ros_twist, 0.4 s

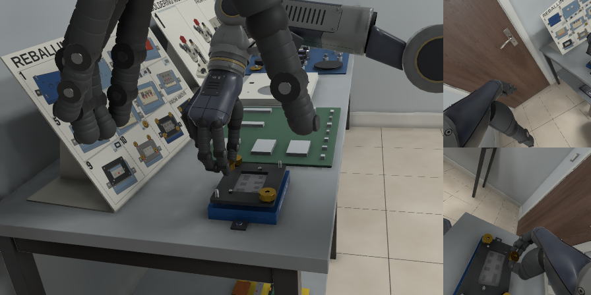R 476 -79 80, -1 -1 -100, 23 97 -1, 16, tips 16 30 124, 24 61 126, 6 60 125, -10 43 56, -22 42 51. L 363 290 302, 0 0 -100, -100 0 0, 96, tips 15 12 123, 21 -106 124, 4 -106 125, -13 -107 122, -28 -104 102. Base. Camera 272 521 390, 30 -86 -41, -95 -29 -9

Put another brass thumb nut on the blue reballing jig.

right_twist: {linear: {x: 0.022, y: 0.072, z: -0.027}, angular: {x: 0.00, y: -0.01, z: 0.12}}
right_gripper: {position: 0.001}
right_thumb: {thumb_x: -0.003, thumb_y: -0.001, thumb_z: 0.002}
right_index: {index_x: 0.000, index_y: 0.000, index_z: 0.000}
right_middle: {middle_x: 0.000, middle_y: 0.000, middle_z: 0.000}
right_ring: {ring_x: 0.000, ring_y: 0.000, ring_z: 0.000}
right_little: {little_x: 0.000, little_y: 0.000, little_z: 0.000}
left_twist: {linear: {x: 0.000, y: 0.001, z: 0.000}, angular: {x: 0.00, y: 0.00, z: 0.00}}
left_gripper: {position: 0.096}
left_thumb: {thumb_x: 0.000, thumb_y: 0.000, thumb_z: 0.000}
left_index: {index_x: 0.000, index_y: 0.000, index_z: 0.000}
left_middle: {middle_x: 0.000, middle_y: 0.000, middle_z: 0.000}
left_ring: {ring_x: 0.000, ring_y: 0.000, ring_z: 0.000}
left_little: {little_x: 0.000, little_y: 0.000, little_z: 0.000}
cmd_vel: {linear: {x: 0.000, y: 0.000}, angular: {z: 0.000}}
